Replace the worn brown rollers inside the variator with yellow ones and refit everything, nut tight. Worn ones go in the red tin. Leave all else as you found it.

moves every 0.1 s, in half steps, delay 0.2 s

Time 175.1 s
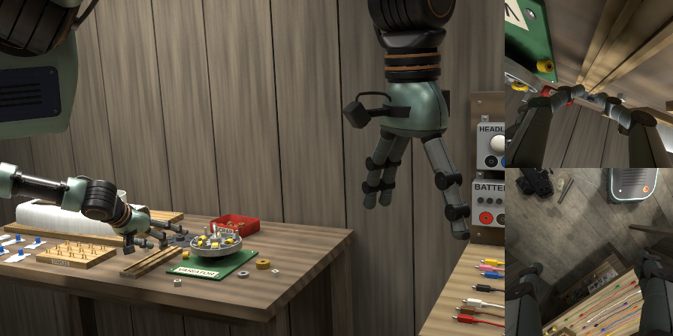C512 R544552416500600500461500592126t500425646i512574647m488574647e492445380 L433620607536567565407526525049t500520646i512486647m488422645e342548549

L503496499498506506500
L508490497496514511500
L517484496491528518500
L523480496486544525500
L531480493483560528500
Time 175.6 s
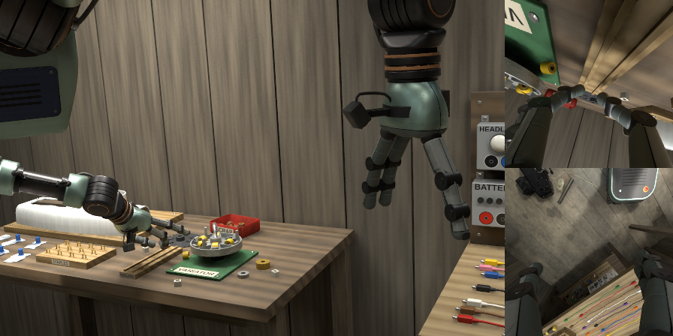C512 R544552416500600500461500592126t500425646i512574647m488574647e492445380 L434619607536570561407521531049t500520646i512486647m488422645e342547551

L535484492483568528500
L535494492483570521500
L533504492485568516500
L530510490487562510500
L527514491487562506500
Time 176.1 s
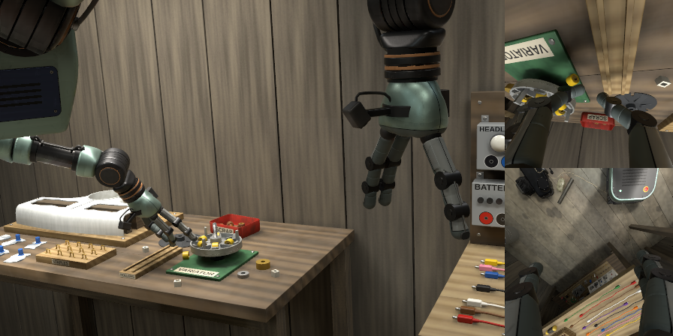C512 R544552416500600500461500592126t500425646i512574647m488574647e492445380 L442616605543585531430510571049t500520646i512486647m488422645e344536574

L522514494488550502500
L517510496494536500500
L509506495496520499500
L501502496498508499500
L499498497
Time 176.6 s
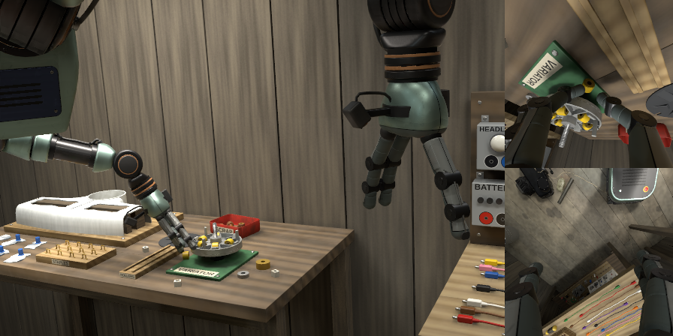C512 R544552416500600500461500592126t500425646i512574647m488574647e492445380 L449620603547588501469515594049t500520646i512486647m488422645e352537580

hold
hold
Lt500502500i500492500
hold
hold
hold
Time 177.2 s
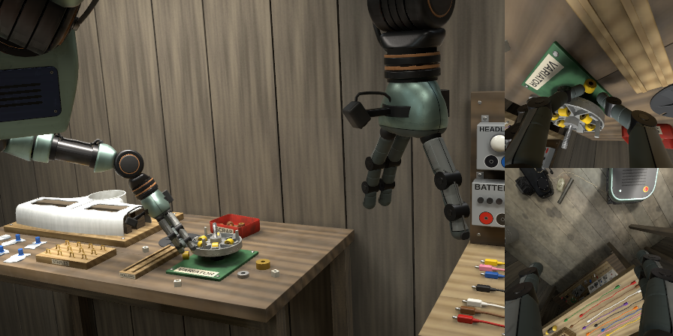C512 R544552416500600500461500592126t500425646i512574647m488574647e492445380 L450620602547588499472516595050t500520646i512485647m488422645e352538580

hold
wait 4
L501502498
L503506499500502500500
L504512500
L507514498
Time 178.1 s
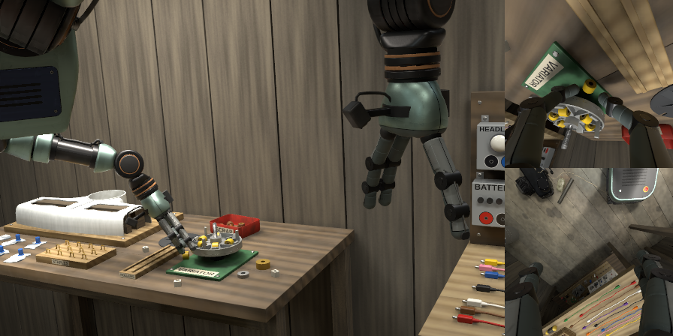C512 R544552416500600500461500592126t500425646i512574647m488574647e492445380 L450620602547588499472516595055t500522646i512479647m488422645e352538580

L507516498
L504514500
L503512499
L503506499
L501502498
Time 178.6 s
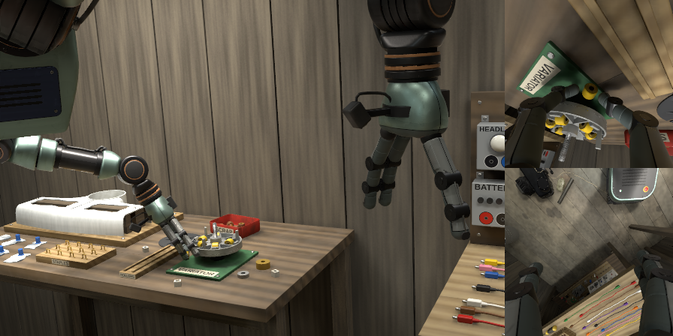C512 R544552416500600500461500592126t500425646i512574647m488574647e492445380 L452624602547588498473516595055t500522646i512479647m488422645e355543576

hold
hold
Lt500495500i500503501
hold
Lt500494500
Lt500496499i500503500
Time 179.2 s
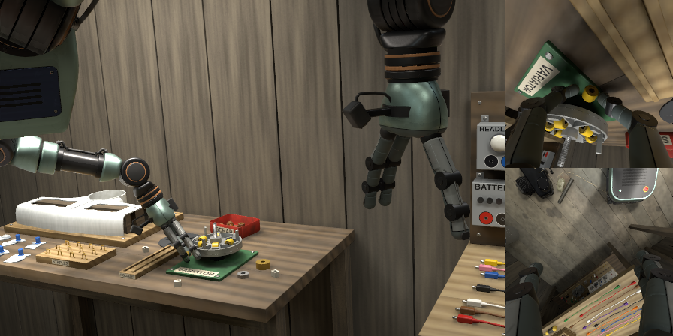C512 R544552416500600500461500592126t500425646i512574647m488574647e492445380 L452625602547588499473516595052t500519646i512479648m488422645e356545575

Lt500495499i500504500
Lt500494498
Lt500495499
Lt500498499
Lt500499500
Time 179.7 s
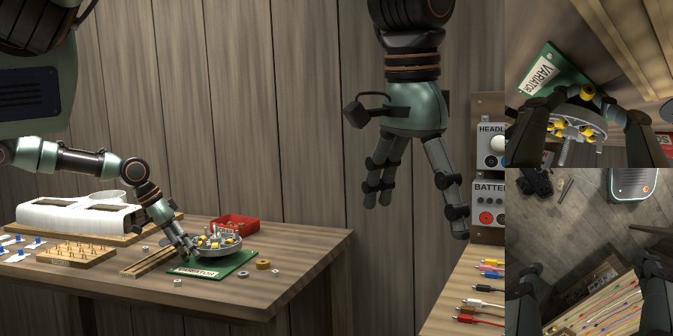C512 R544552416500600500461500592126t500425646i512574647m488574647e492445380 L452625602547588498473516595045t500513645i512481648m488422645e356544575

Lt500501500
Lt500502501
Lt500503501
Lt500503501
Lt500501500
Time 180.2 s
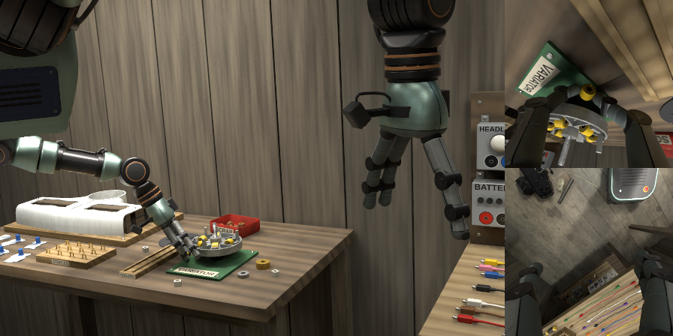C512 R544552416500600500461500592126t500425646i512574647m488574647e492445380 L452625602547588498473516595046t500514646i512481649m488422645e356544575

hold
Lt500495499i500505498
Li500504498
Lt500495499
Lt500495499
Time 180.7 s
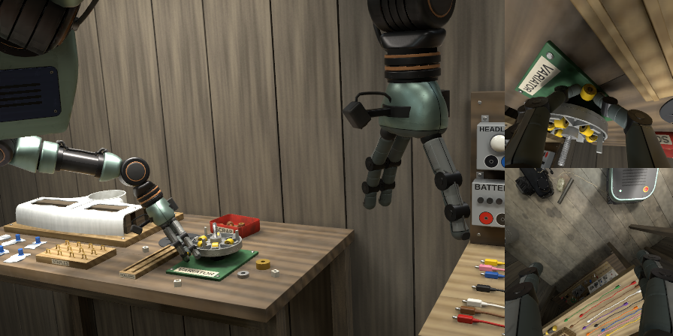C512 R544552416500600500461500592126t500425646i512574647m488574647e492445380 L452625602547588498473516595045t500514646i512482648m488422645e356544575

Lt500495500i500505498
Li500507498
Lt500495500
Lt500495498i500507498
hold
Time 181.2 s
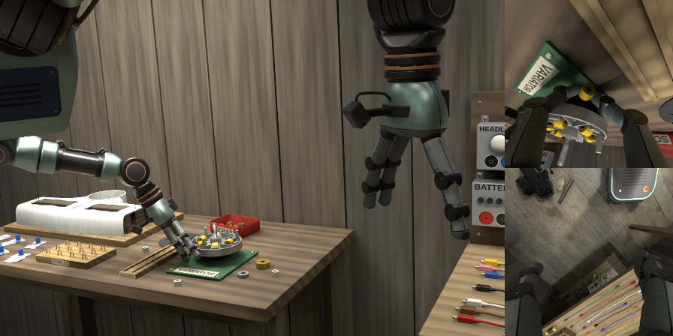C512 R544552416500600500461500592126t500425646i512574647m488574647e492445380 L452625602547588499473516595043t500512646i512481648m488422645e356544575

Lt500497497
hold
L498500499
hold
Lt500496498
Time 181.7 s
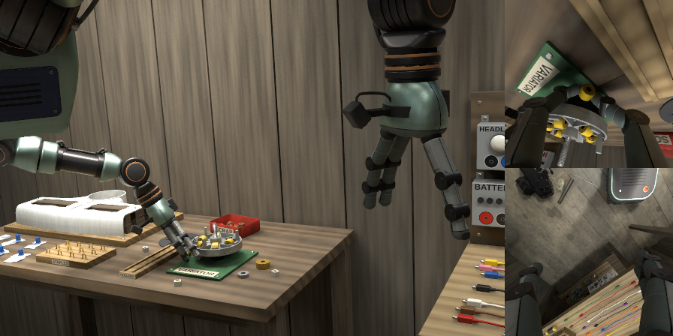C512 R544552416500600500461500592126t500425646i512574647m488574647e492445380 L452625602547588499473516595043t500512645i512481647m488422645e356544575

L498498499t500495498
L496496500
L490490503
L486484503500498500500
L478482506500494500500
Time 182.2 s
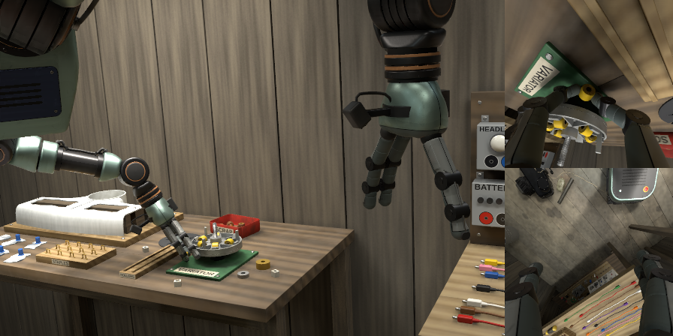C512 R544552416500600500461500592126t500425646i512574647m488574647e492445380 L452625602547588499473516595043t500512645i512481647m488422645e356544575

L468482509499490502500
L465482512497480503500
L466484510496470505500
L466488510496456505500
L466490510496446505500
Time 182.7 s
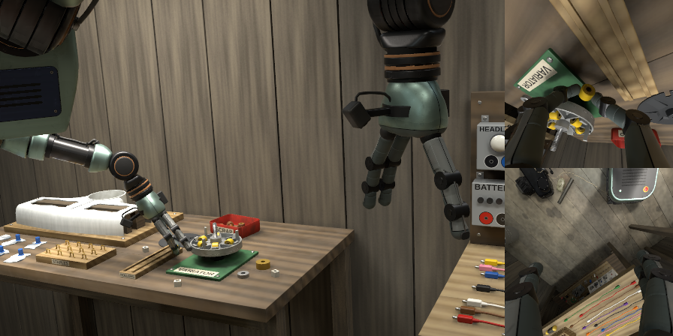C512 R544552416500600500461500592126t500425646i512574647m488574647e492445380 L445621604545589502462517591043t500512645i512481647m488422645e350535581

L467492508497440503500
L469494507497438501500
L474498507499438497500
L477502504500438496500
L480504503500440494500
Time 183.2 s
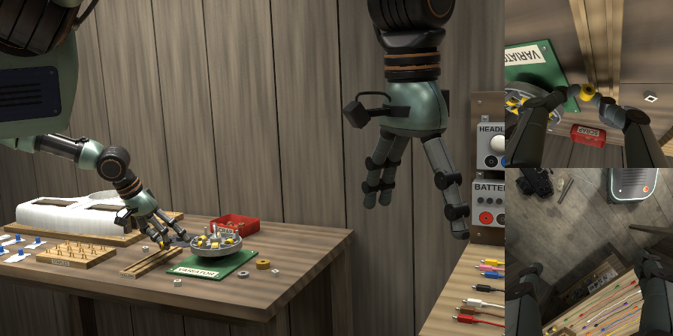C512 R544552416500600500461500592126t500425646i512574647m488574647e492445380 L437619607537591520423517562043t500512645i512481647m488422645e346529583

L484504502501444492500
L488502502503456493500
L491502501502470494500
L496500500501484496500
hold
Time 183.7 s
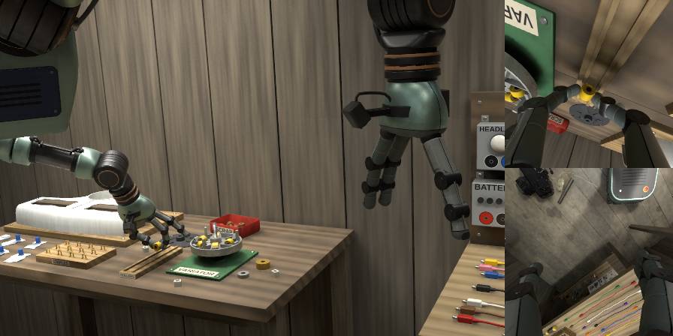C512 R544552416500600500461500592126t500425646i512574647m488574647e492445380 L433620608528588537405522520043t500512645i512481647m488422645e344536574

hold
L498500499t500499501i500503499
L498502499t500498501i500506498
L498506499500498500500i500508497
L498508499t500495499i500510496
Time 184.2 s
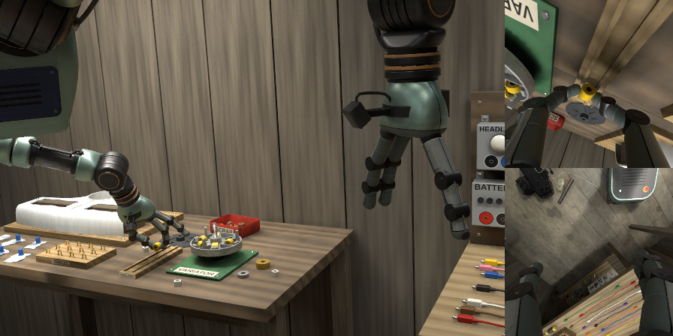C512 R544552416500600500461500592126t500425646i512574647m488574647e492445380 L432620609528588538404523516044t500512646i512481647m488422645e344537573

L498510499500498500500t500493497i500512495
L496508500500498500500t500491496i500513496
L496506500
L498504499
hold
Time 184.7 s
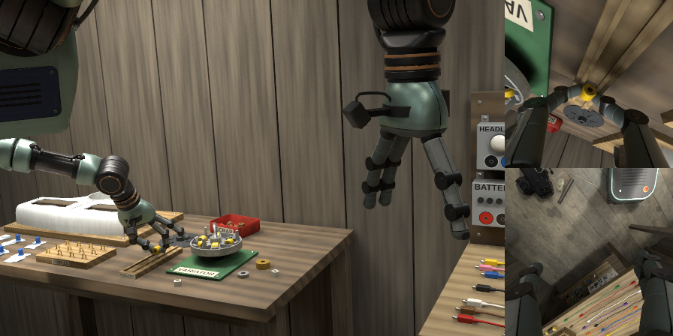C512 R544552416500600500461500592126t500425646i512574647m488574647e492445380 L432623609527588539404523515043t500512646i512482647m488422645e345540570

Lt500498499i500503499
Lt500498498i500504499
Lt500497498i500506498
Lt500508499i500496500m500507502
Lt500513499i500490499m500508502
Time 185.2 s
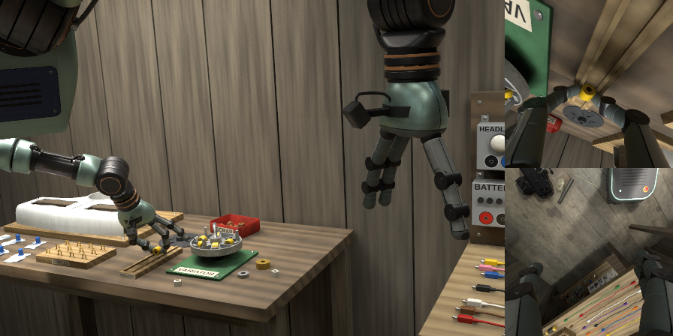C512 R544552416500600500461500592126t500425646i512574647m488574647e492445380 L432623609527588539404523515044t500512646i512481647m488422645e345540570

Lt500513499i500490499m500515505
Lt500508501i500492500m500514504
Lt500504502i500499500m500513502
Lt500497502
Lt500494500i500503500m500507500
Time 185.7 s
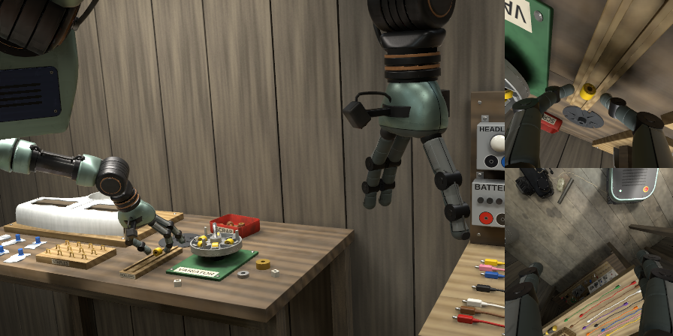C512 R544552416500600500461500592126t500425646i512574647m488574647e492445380 L432623609527588539404523515054t500524644i512472646m488436649e345540569

Li500502500m500507499
Lm500507499
Lt500495499m500507499
Lt500493499m500507499
Lt500491498m500507498
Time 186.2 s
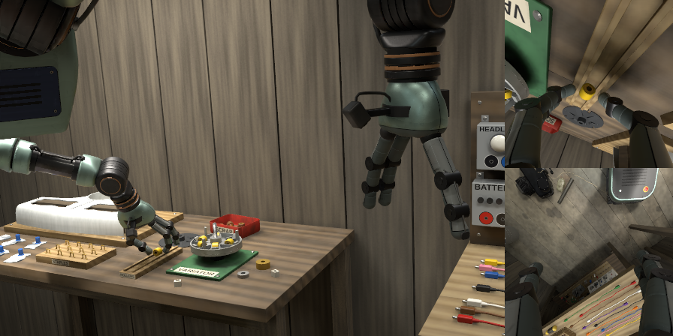C512 R544552416500600500461500592126t500425646i512574647m488574647e492445380 L432624609527588539404523515043t500522646i512474646m488449649e345540569

Lt500490497m500506498
Lt500490497
L503492499t500490496
L504486500t500491496
L505478498t500492496
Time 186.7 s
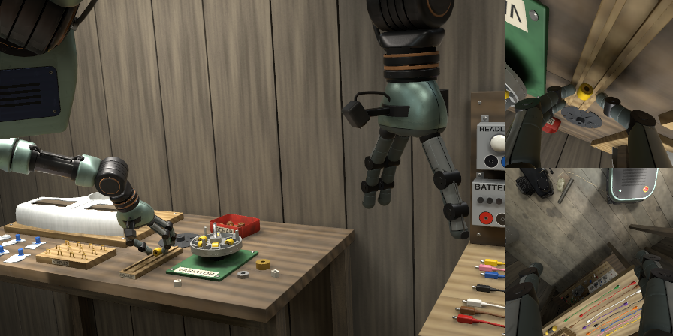C512 R544552416500600500461500592126t500425646i512574647m488574647e492445380 L431624609526588539404522514035t500518646i512474646m488459646e345540569

L499474497498498499500t500503501
L496468499494492500500t500507503
L498464499487486499500t500507503
L503468499476472501500
L505474498466458504500t500503500
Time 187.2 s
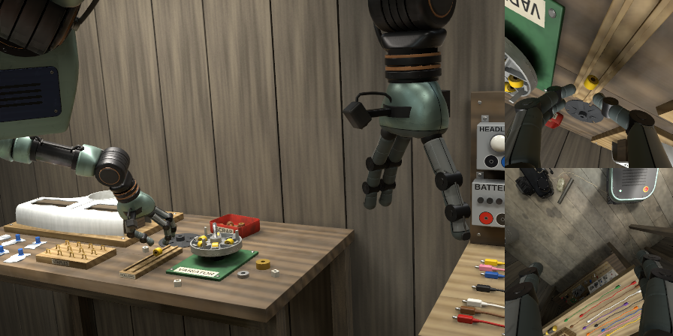C512 R544552416500600500461500592126t500425646i512574647m488574647e492445380 L432618608526589538404523512031t500514644i512474646m488459646e344536575

L508478497456442508500t500502500
L506484496453434511500t500501500
L506494496460442514500
L503504497469454514500
L501514496481470510500
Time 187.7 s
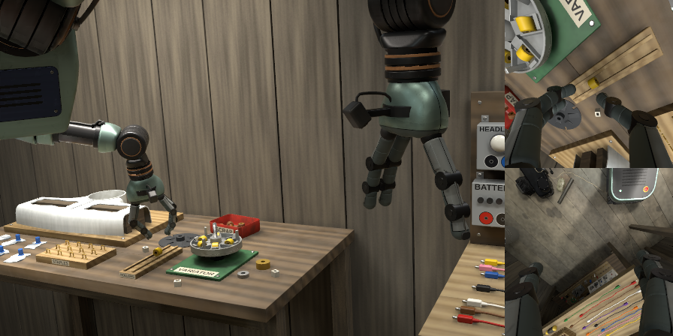C512 R544552416500600500461500592126t500425646i512574647m488574647e492445380 L433612607510598516407515465036t500519645i512474646m488459646e352531587

L499520497489484506500
L499518497497494503500
L499512497
L498506499
hold
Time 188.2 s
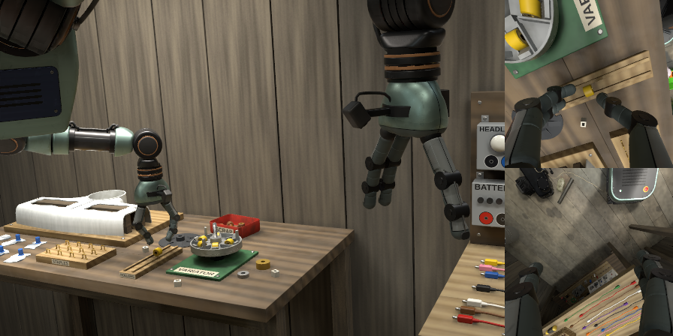C512 R544552416500600500461500592126t500425646i512574647m488574647e492445380 L434616606500600500419500442036t500519645i512474646m488459646e360540584

hold
hold
Li500485500m500513501
hold
Lm500513501
Lm500513500
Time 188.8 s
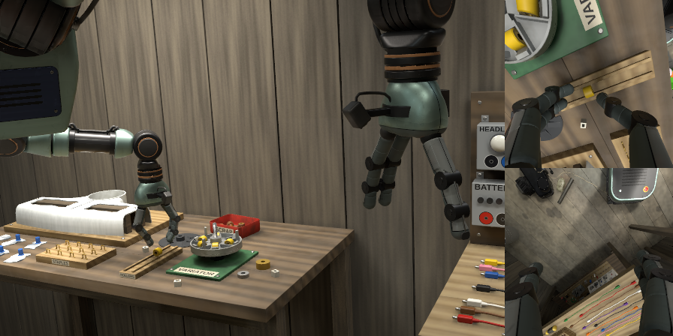C512 R544552416500600500461500592126t500425646i512574647m488574647e492445380 L434617606500600501418500442036t500519645i512471647m488462647e360541583

Lm500511499
hold
hold
hold
hold
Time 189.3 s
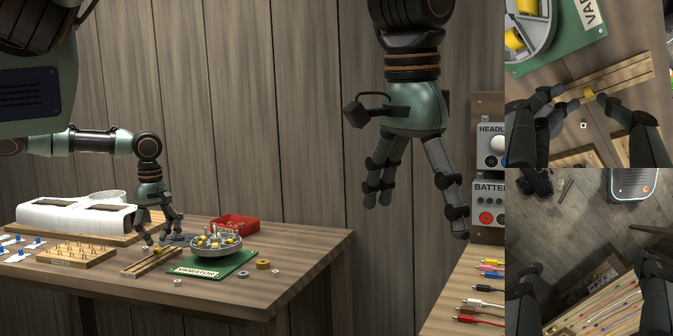C512 R544552416500600500461500592126t500425646i512574647m488574647e492445380 L434617606500600501418500442032t500519645i512459646m488480647e360541583

L498502499
L498506499498500499500
L500512500
L500516500500502500500
L498518499500502500500
L496518499
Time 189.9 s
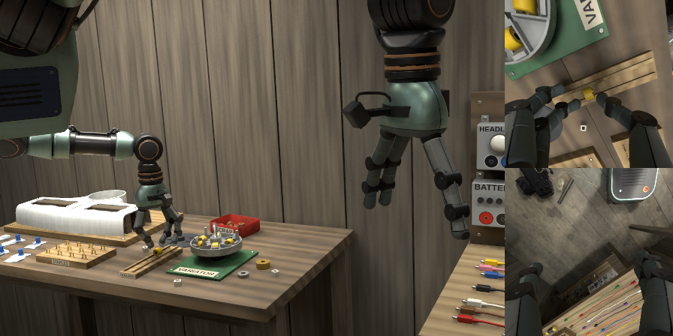C512 R544552416500600500461500592126t500425646i512574647m488574647e492445380 L434619607500600500418500442032t500519645i512459646m488482646e360542582

L498512499
L498508499
hold
hold
hold
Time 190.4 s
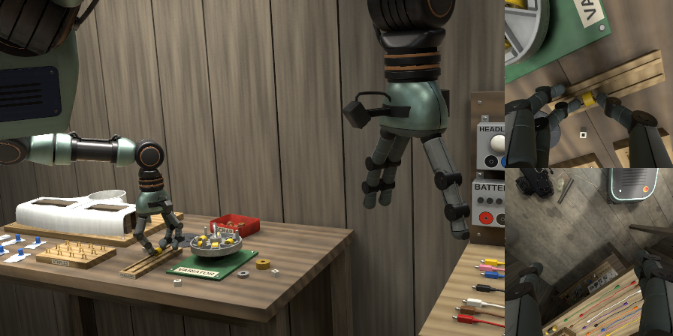C512 R544552416500600500461500592126t500425646i512574647m488574647e492445380 L434623607500600500418500443032t500519645i512459646m488482646e362544579

Lt500496500m500503500
hold
Lt500496500
Lm500503500
hold
Lm500503500
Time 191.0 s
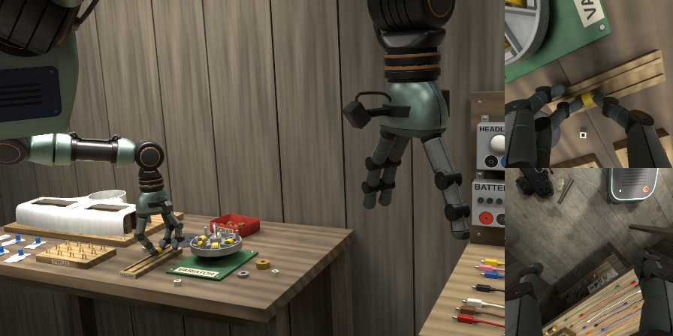C512 R544552416500600500461500592126t500425646i512574647m488574647e492445380 L434623607500600500418500443026t500515645i512459646m488484646e362545579

Lm500503500
Lt500499500m500503500
hold
Lt500498500m500503500
Lt500497500
Lm500504500
L498498499t500496500m500505499
L498494499m500506498
L498488499
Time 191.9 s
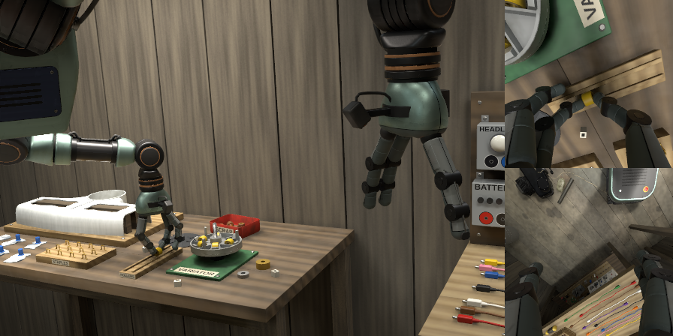C512 R544552416500600500461500592126t500425646i512574647m488574647e492445380 L434623607500600500418500443024t500514646i512459646m488487648e362544579

L501478498
L505470498501496498500
L520460499501484498500
L541450499501472498500
L567446498501454498500
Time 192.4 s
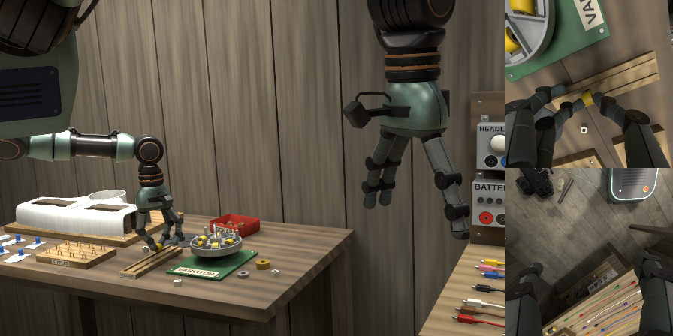C512 R544552416500600500461500592126t500425646i512574647m488574647e492445380 L435619606500600500418500442023t500514647i512459646m488488648e361542582

L587444498501442498500
L600444496501432498500
L607448497500430496500
L605466496500430496500
L600488498501432496500
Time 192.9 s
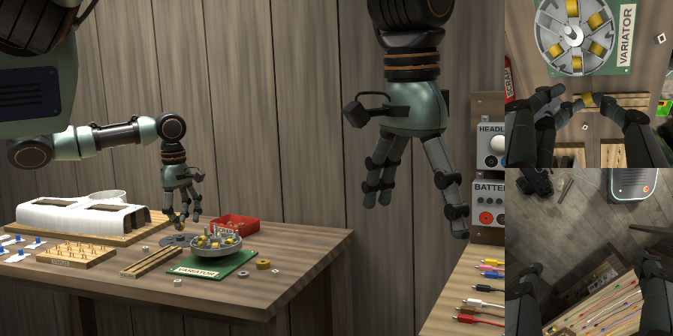C512 R544552416500600500461500592126t500425646i512574647m488574647e492445380 L453605606502600501450502414023t500514647i512459646m488488648e376550580

L581516497501442496500
L565532498501454496500
L541538499501470498500
L522534500501484498500
L506524500
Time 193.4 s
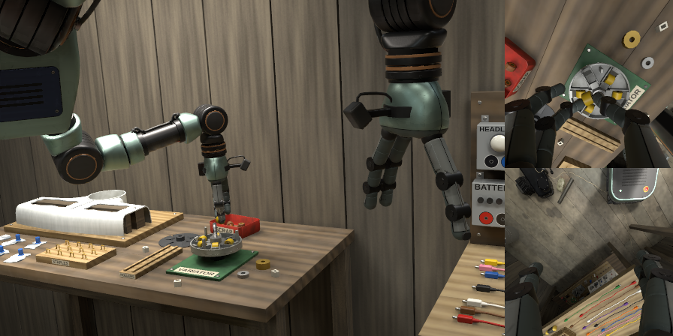C512 R544552416500600500461500592126t500425646i512574647m488574647e492445380 L477605606504600503503502400023t500514647i512459646m488488648e403557570

L498514499
L496506500
hold
hold
hold
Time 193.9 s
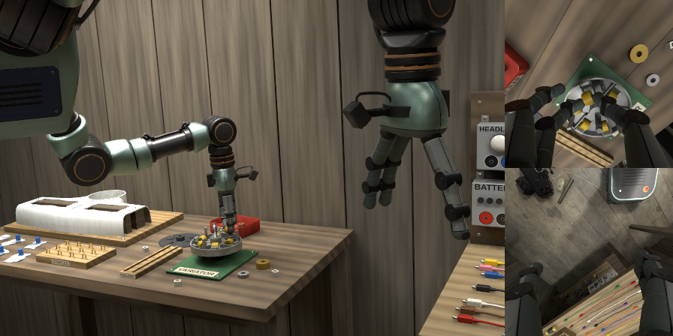C512 R544552416500600500461500592126t500425646i512574647m488574647e492445380 L480611606504600503510503401023t500514647i512459646m488488648e406557568

L498500499500502500500
L496504499500504500500
L496510499501506498500
L496514500501506498500
L497516501500504500500
L500516500
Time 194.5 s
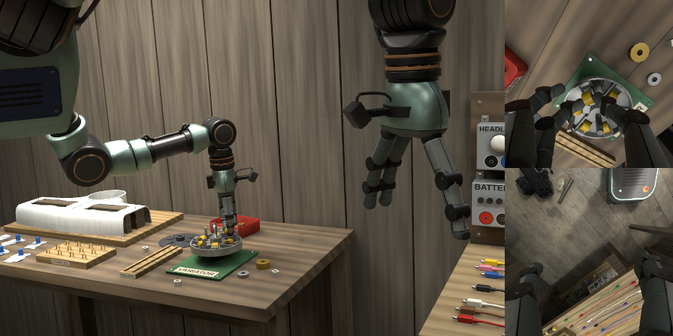C512 R544552416500600500461500592126t500425646i512574647m488574647e492445380 L480612606505600503507503400023t500514647i512459646m488488648e406557568

L498514499t500501498m500501499
L497510501t500502499
Lt500502498m500500499
Lt500500498m500501499
Lt500497498
